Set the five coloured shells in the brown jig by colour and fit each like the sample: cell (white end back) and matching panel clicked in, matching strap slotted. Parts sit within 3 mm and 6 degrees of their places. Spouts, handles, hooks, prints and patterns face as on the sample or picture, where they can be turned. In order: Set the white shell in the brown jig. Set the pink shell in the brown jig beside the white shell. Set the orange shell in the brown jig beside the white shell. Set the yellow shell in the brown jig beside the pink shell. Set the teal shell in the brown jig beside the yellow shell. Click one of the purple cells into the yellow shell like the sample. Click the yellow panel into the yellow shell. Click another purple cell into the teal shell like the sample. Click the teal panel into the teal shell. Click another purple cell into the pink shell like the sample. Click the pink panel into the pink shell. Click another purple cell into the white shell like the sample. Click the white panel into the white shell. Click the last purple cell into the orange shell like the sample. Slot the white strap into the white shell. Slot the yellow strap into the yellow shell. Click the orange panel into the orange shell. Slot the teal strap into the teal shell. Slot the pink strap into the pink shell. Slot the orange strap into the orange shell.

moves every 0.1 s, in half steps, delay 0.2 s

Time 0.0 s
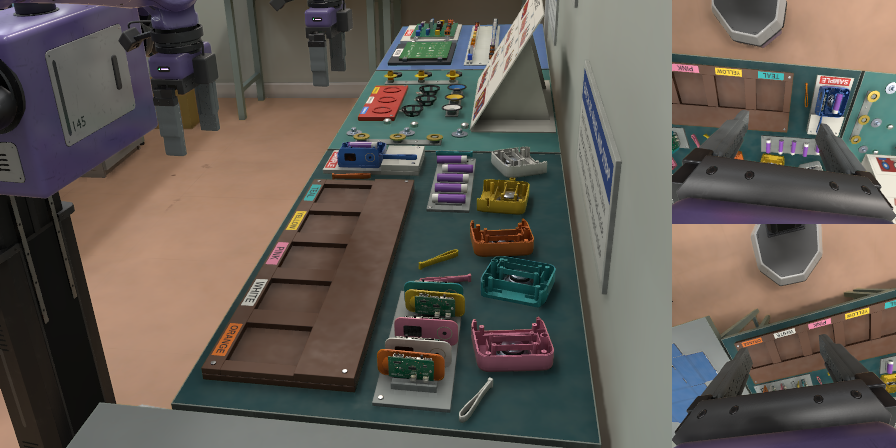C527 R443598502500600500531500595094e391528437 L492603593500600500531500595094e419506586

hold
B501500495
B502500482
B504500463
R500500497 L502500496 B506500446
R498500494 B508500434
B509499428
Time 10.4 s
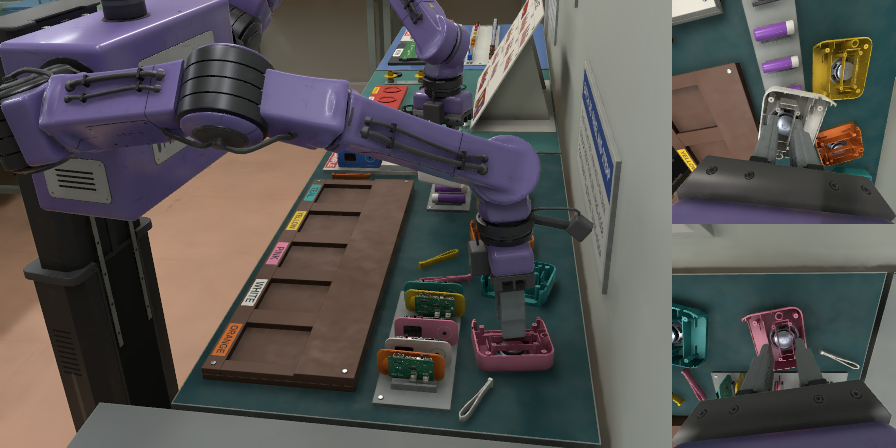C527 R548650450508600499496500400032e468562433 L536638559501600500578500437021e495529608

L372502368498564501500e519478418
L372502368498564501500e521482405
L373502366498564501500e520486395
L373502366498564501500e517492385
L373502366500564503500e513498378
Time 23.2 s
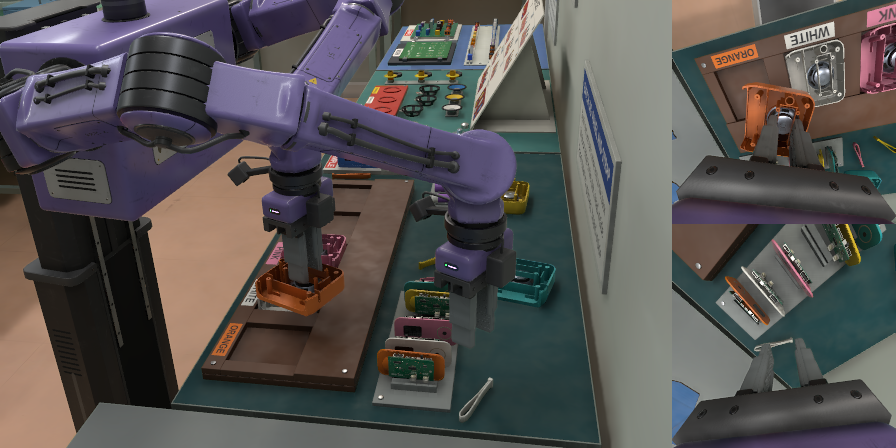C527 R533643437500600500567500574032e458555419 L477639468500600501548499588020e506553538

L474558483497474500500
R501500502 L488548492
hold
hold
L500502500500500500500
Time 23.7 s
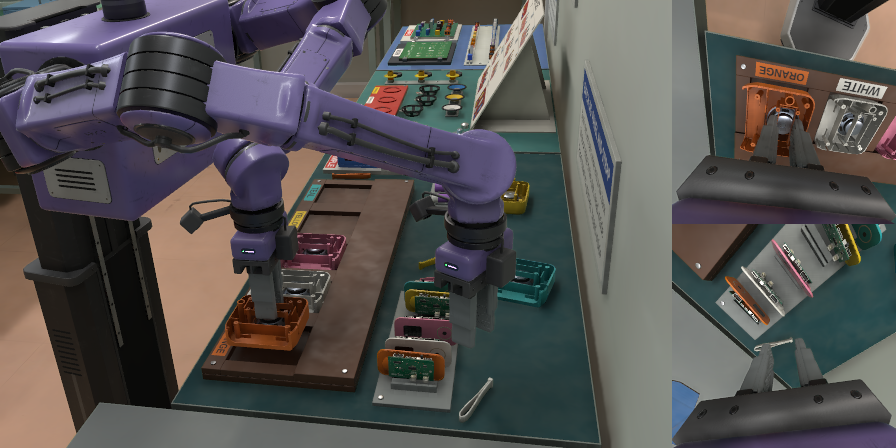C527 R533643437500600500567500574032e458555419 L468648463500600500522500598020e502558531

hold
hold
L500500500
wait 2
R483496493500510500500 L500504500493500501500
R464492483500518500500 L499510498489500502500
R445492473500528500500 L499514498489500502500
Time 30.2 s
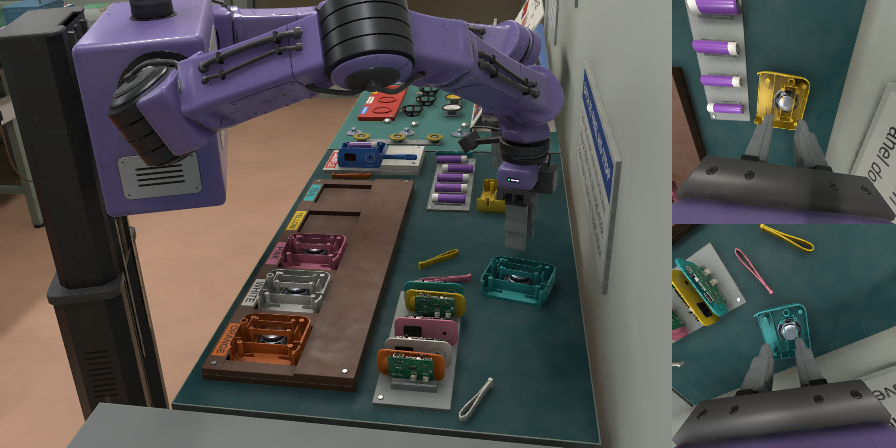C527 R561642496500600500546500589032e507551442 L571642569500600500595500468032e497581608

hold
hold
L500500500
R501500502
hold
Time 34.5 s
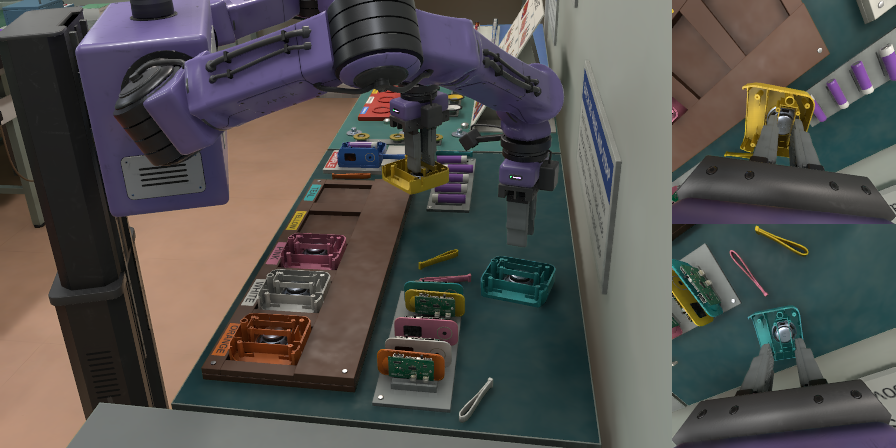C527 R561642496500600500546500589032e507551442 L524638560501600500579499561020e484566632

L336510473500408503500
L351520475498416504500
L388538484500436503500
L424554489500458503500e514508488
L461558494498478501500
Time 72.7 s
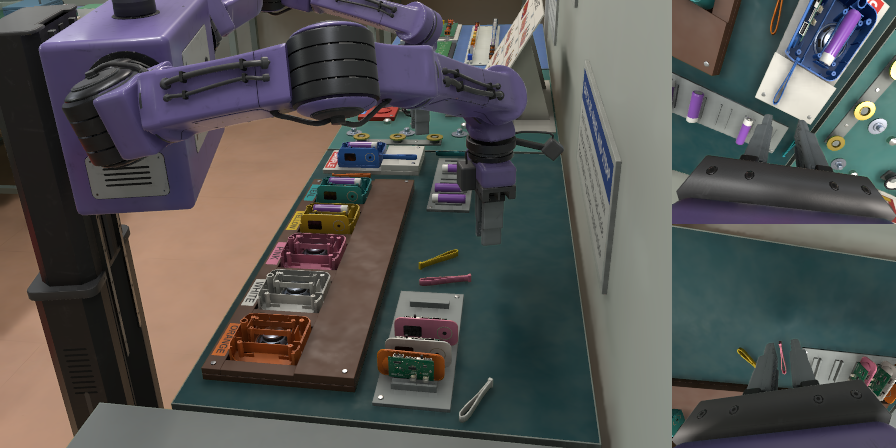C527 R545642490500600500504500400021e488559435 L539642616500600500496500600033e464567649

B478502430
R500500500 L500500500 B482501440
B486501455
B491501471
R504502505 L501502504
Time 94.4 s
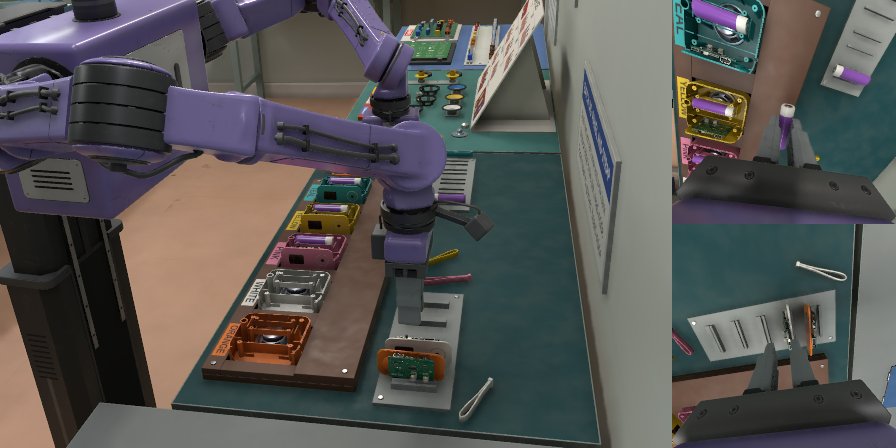C527 R517645449500600500478500402021e447560413 L514642548501600501597500475016e491564623

L405502363498610501500e560498374
L405500363498610501500e553504366
L405500363498610501500e544508358
L405500363498608501500e534516354
L408502370498602501500e522520354
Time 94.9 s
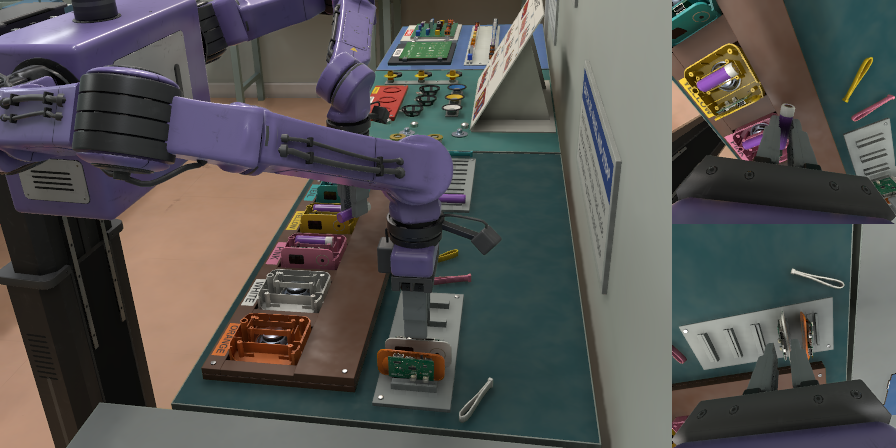C527 R517648448500600500479500402021e447560413 L496642522501600501555500416016e503563599

L416506382498594501500e512530368
L429512400498580501500
L442518418498566501500
L463528445498544501500
R500500500 L479534470
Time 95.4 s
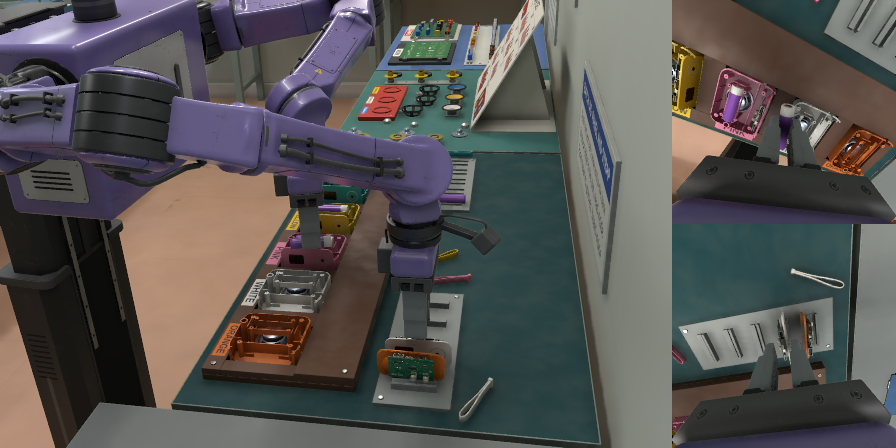C527 R517647448500600500479500402021e448560413 L479643499500600501493501400016e505568573

L492528488
hold
hold
hold
hold
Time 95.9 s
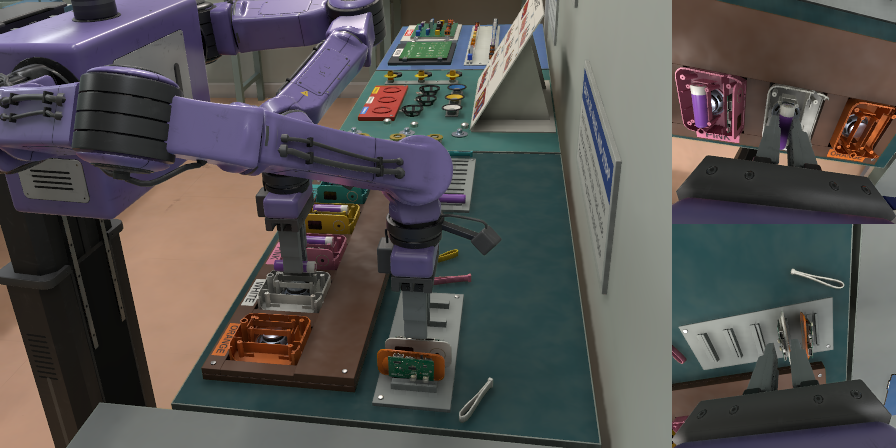C527 R517648448500600500479500402021e448560413 L476648493500600500479500402016e505571569

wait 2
L502504499
L500508497
L500514497
L499518498e500516497
L500520500e501516502
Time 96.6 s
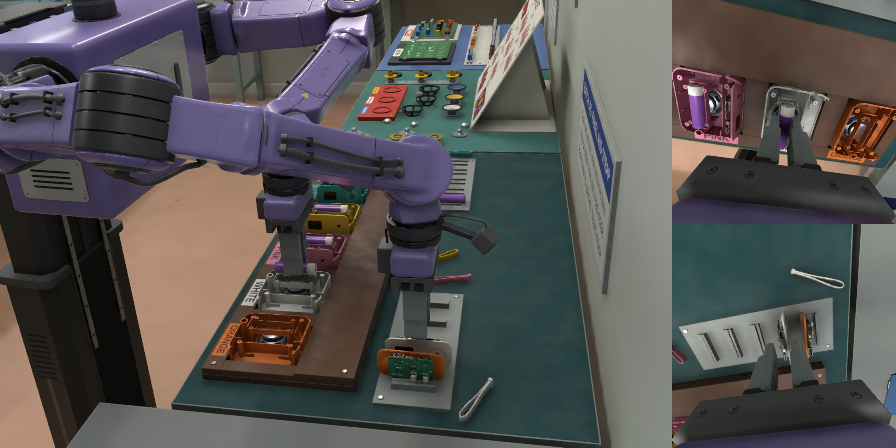C527 R517648448500600500479500402021e448560413 L476649493500600500479500402016e505572568

L498518501e501520502
Le500508500
hold
hold
L500504500500502500500
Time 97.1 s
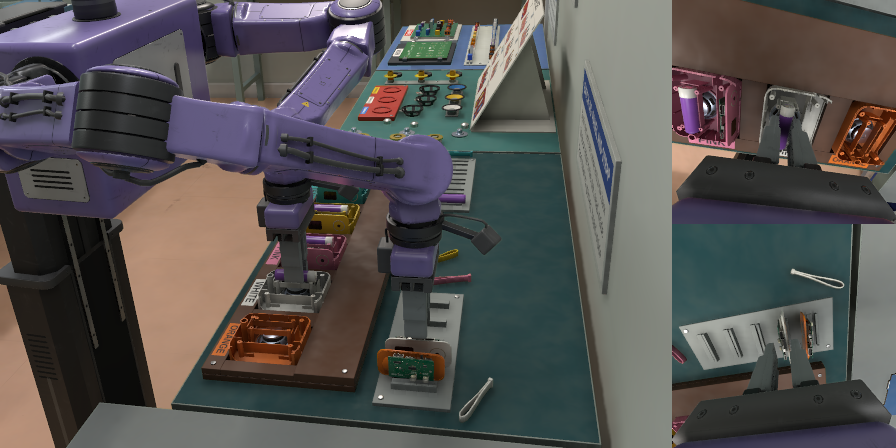C527 R517648448500600500479500402021e448560413 L476651493500600500479500402016e505574568

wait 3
R502506499 L500510500
R504516499 L500518500
R504528499
R503538497 L498518501500500500500
R502538499
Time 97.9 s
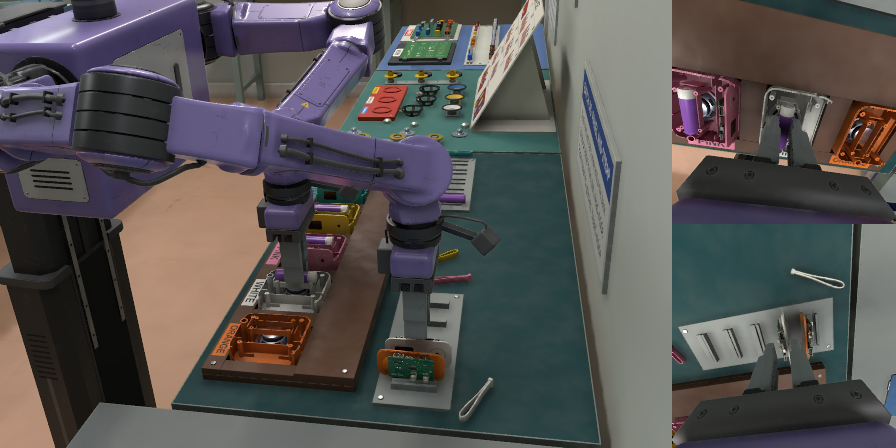C527 R517649448500600500479500402021e448561414 L476652493500600500478500402016e505574568

R500534497 L498512501500500500510
R502522499 L498506501500500500507
R502514499 L498498501
hold
R498502501500500500479 L500486500
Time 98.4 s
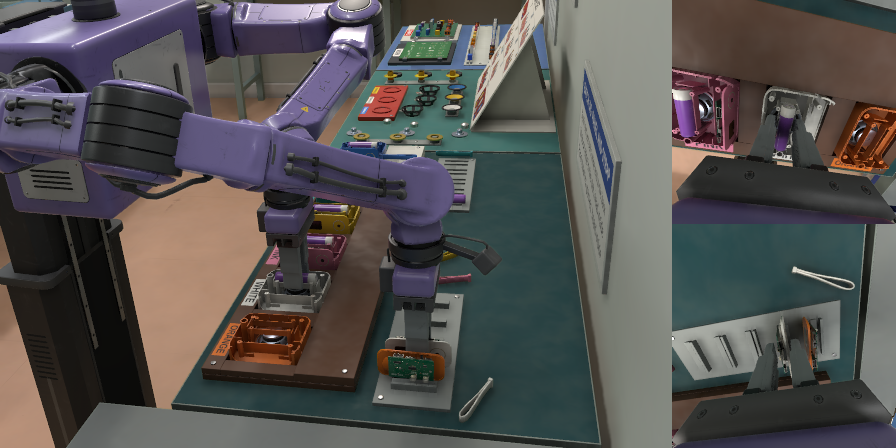C527 R518655448500600500479500402021e449564414 L476654493500600500478500402023e505575568

L500480500
L500470500e500486503
L500470500
L500476500500500500477
hold
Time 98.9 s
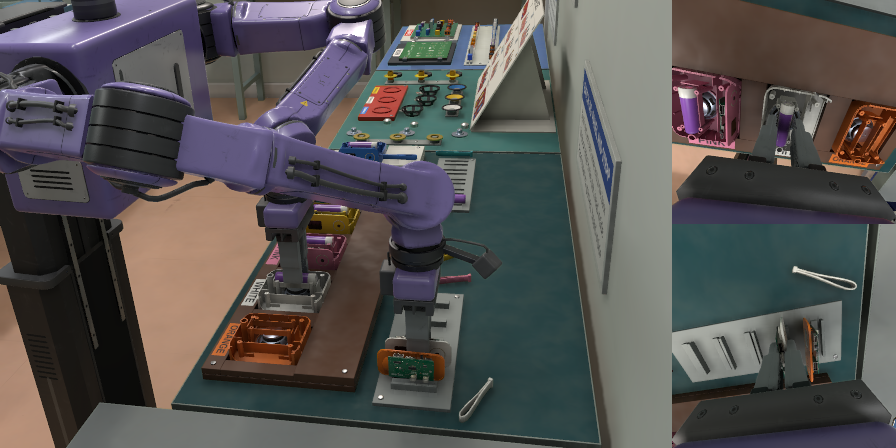C527 R518655448500600500479500402010e449565414 L476650493500600500478500402023e505572568

L500496500
hold
hold
L500502500
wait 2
L500506500
L500510500
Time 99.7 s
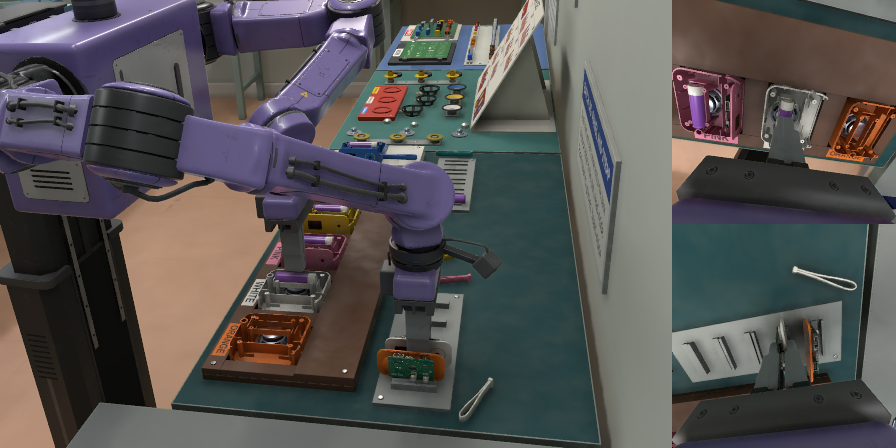C527 R518655448500600500479500402010e449565414 L476648493500600500478500402000e505572569

L500514500
L500512500
L500512500
L500514500
L500516500
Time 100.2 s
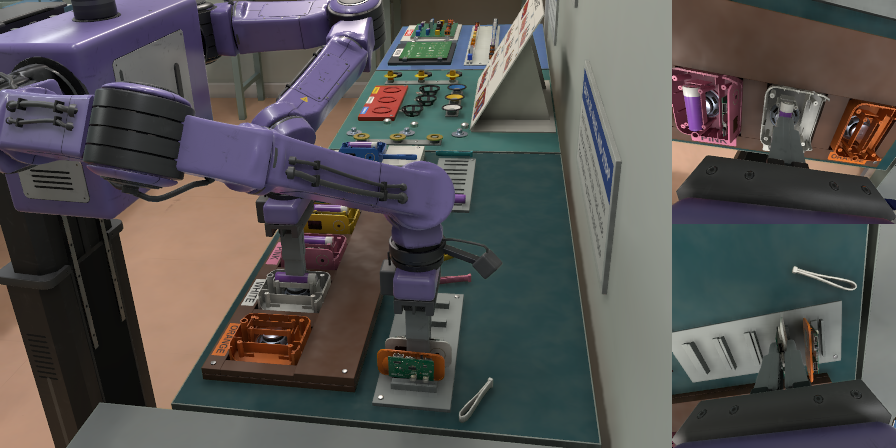C527 R518655448500600500479500402010e449565414 L476650493500600500478500402000e505573568

R500494500 L500522500
R500470500 L501522502
R497442503 L501520502
R478414517 L504496505
R452404536 L512472514e503486521
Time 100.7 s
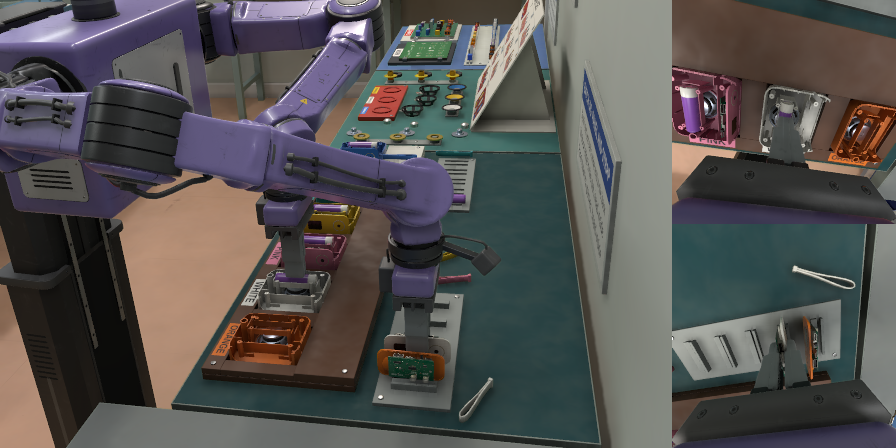C527 R517652448500600500479500402010e449563414 L476650493500600499478499402000e505573568

R415422566 L541458547e505478564
R382450590 L572450583500500500533e505476610
R358476608 L598464616e500488646
R352492613 L613480633e489498664
R358502608 L621494639e475508660
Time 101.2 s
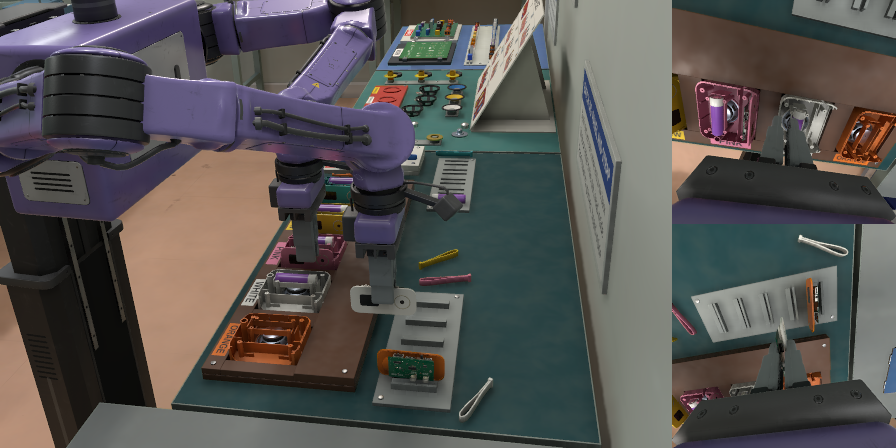C527 R502639460501600500478500402010e441554410 L484644502500600499478499402033e506570581

R367510600e504484510 L623500642e462512655
R385520584e513494515 L623500642e452514643
R409530569e523502517 L623498642e444512628
R440540544 L623500645e443510611
R470542523 L625502643e442510598
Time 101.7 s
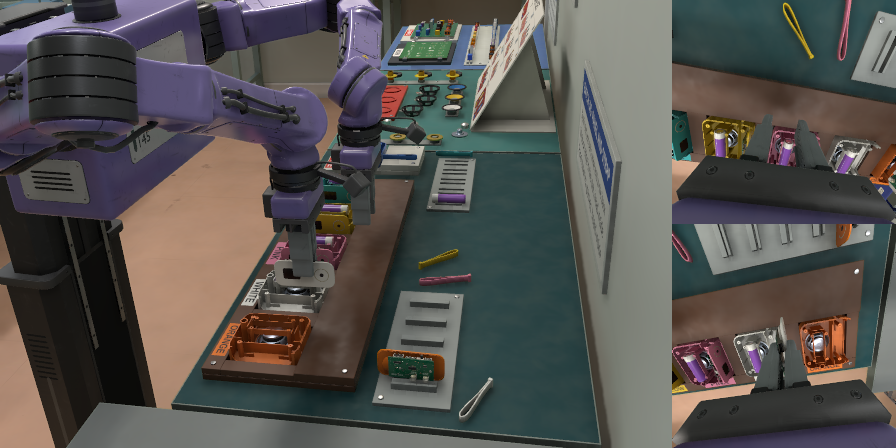C527 R477641478500600500478500402010e441551411 L508643529500600499478499402033e499572611

R488532508 L623502642e446512581
L622502640e453510562
L617506634502498499500e463512548
R500502500 L608512624
L587526600
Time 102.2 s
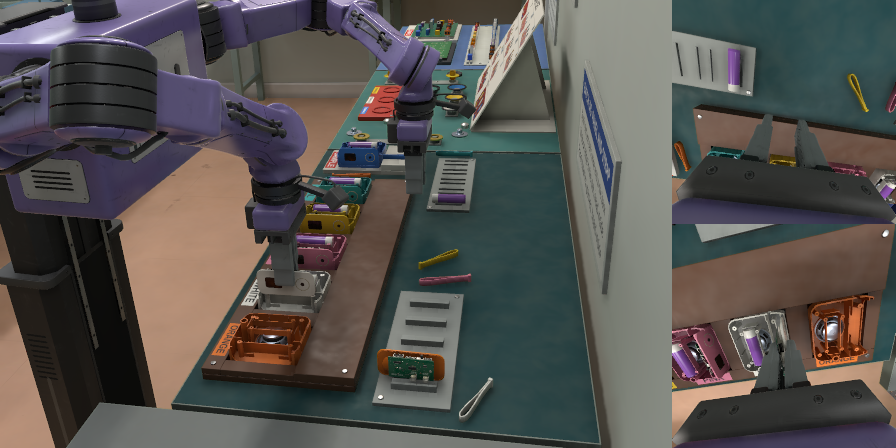C527 R473646481500600501479500402010e444553412 L532644556500600499478499402033e489574627

L563542572
L537550542
L518550521
L507534508
hold
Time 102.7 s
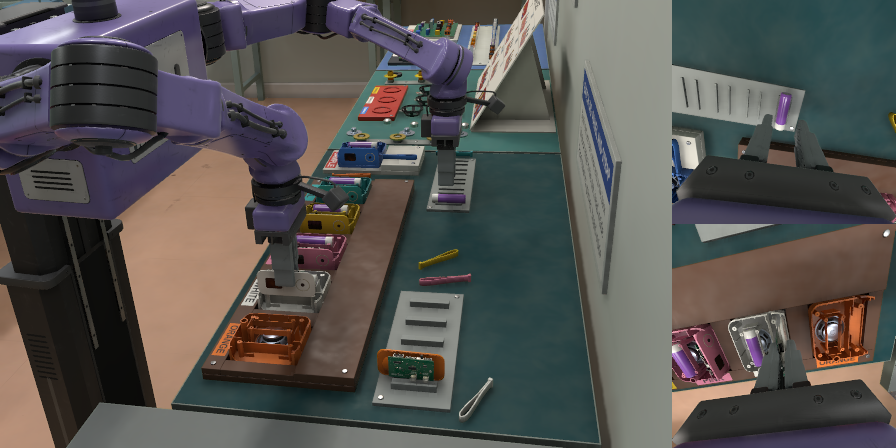C527 R473646481500600500479500402010e444553412 L544651571500600500479500402033e487577629

hold
hold
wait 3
R498506501500500506500
R496512501501500510500
R496518501502500511500
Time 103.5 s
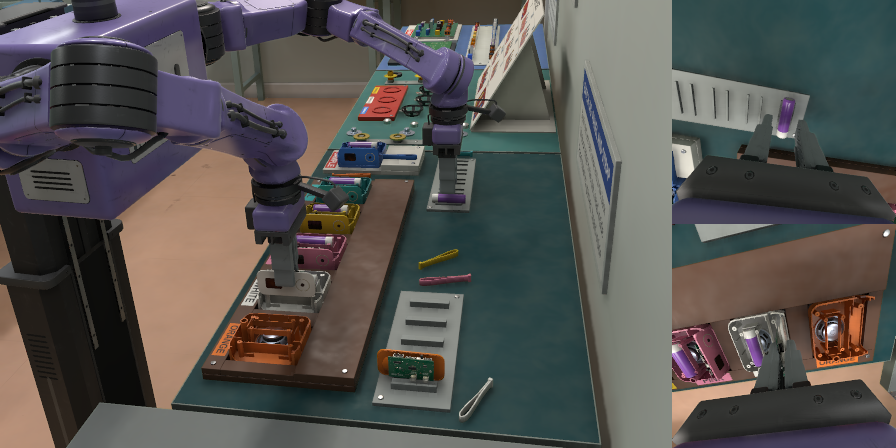C527 R473646481500600500479500402010e444553412 L544653571500600500479500402033e487577629

R497522500
R502518499
R504512499500500500500
R504508499499500493500
R503506500498500489500
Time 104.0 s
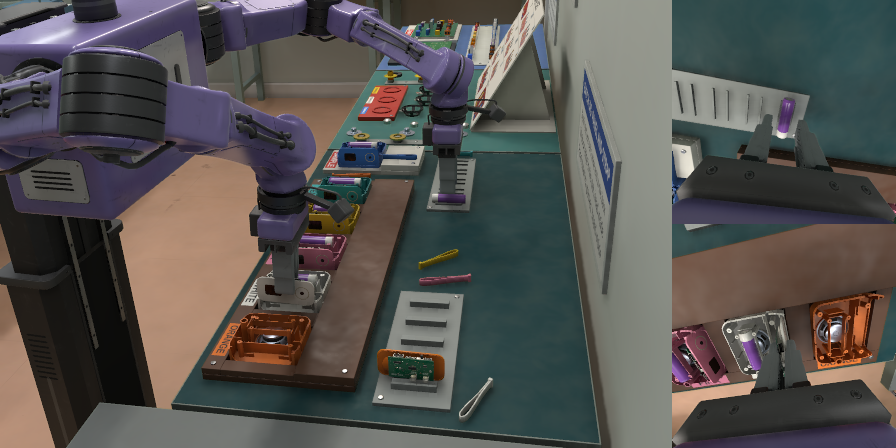C527 R473650481495600501479500402010e445556413 L544653571500600500479500402033e487577629

R500506500498500489500
hold
hold
hold
hold
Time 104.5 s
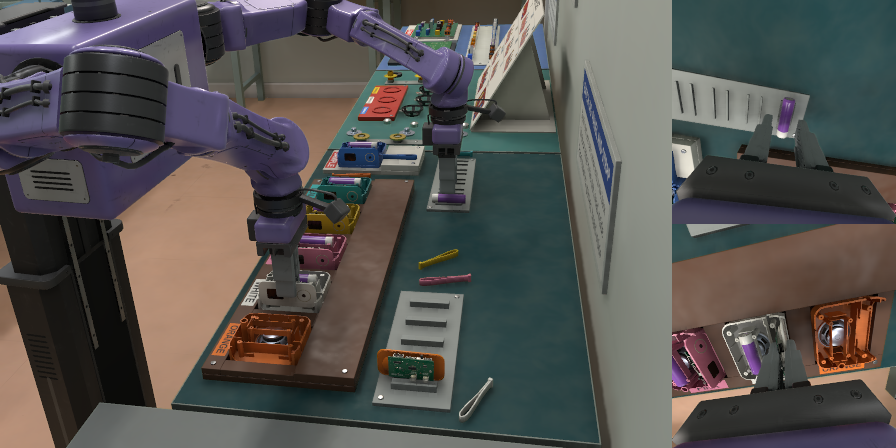C527 R473651481500600500479500402010e445556413 L544653571500600500479500402033e487577629

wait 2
R500508500 L500506497
R500516500 L502514496500502500500
R500522500 L502522496
R499524498 L502526496
R499524498 L502526499
R500526500 L500522500
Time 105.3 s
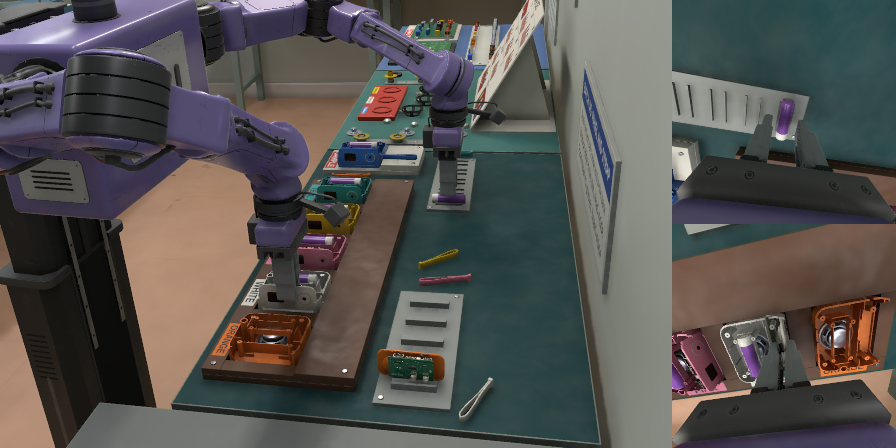C527 R473653481500600500478500402010e446557413 L545655571500600500478500402033e488578628

R502526499 L501518502
hold
R502516499
R500506500
R500504500 L503502497500500500467
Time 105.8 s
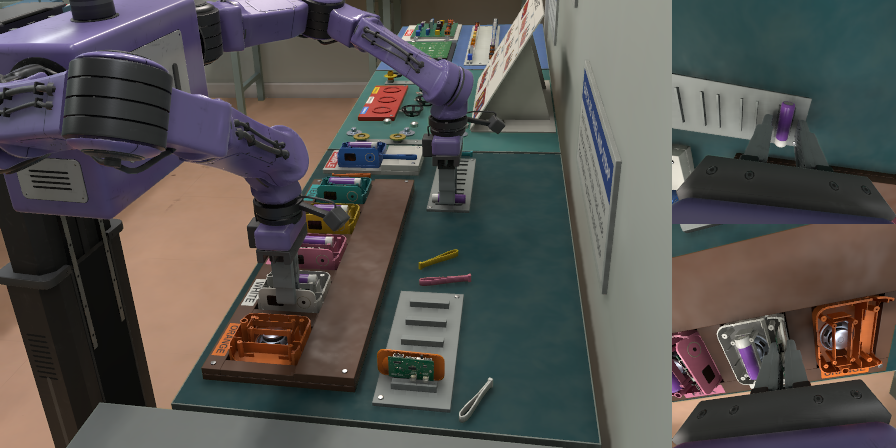C527 R473654481500600500478500402010e446557413 L544659571500600500478500402033e489579628

L502500499
hold
hold
R500504500500500500511
hold
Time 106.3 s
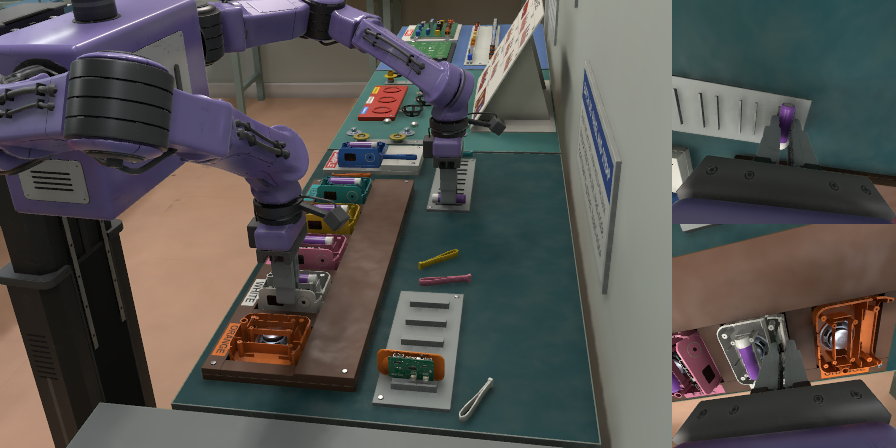C527 R473654481500600500478500402010e446557413 L544659570501600500478500402016e488579628

hold
hold
hold
hold
R502472499 L500474500
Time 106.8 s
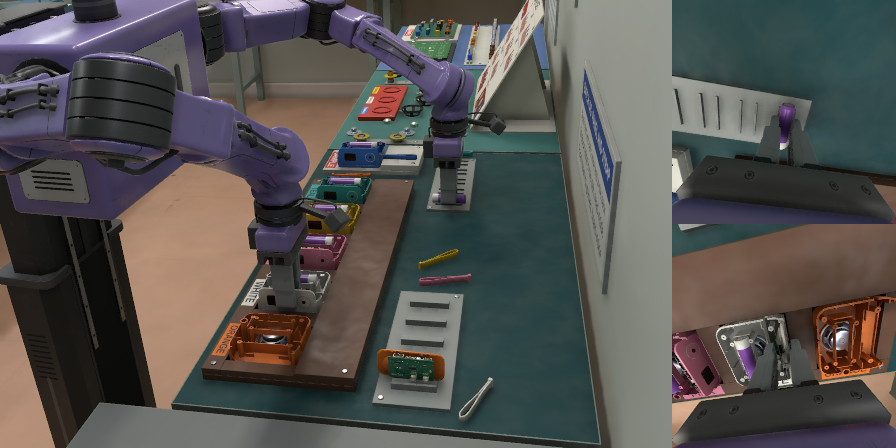C527 R473654481500600500478500402021e446557413 L544659570500600500478500402016e488579628

R510448494500496500500 L499446496500498500500
R539434469500480500500 L488412484500486500500
R572442440500460500497 L473400463501468502500e497472503
R605462411500442500500 L450418430501442502500e506474492
R626480395500432500500 L432448400501418502500e522478473
